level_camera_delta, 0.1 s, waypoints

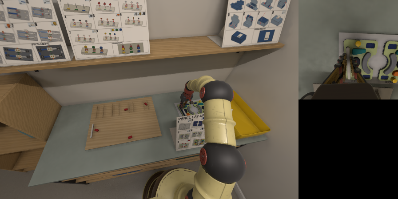R 319 843 603, 0 100 -1, 96 0 28, 11. Base. Camera 904, 0 77 64, 100 0 0

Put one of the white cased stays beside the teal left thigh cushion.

R499510498501499499496 B500500500
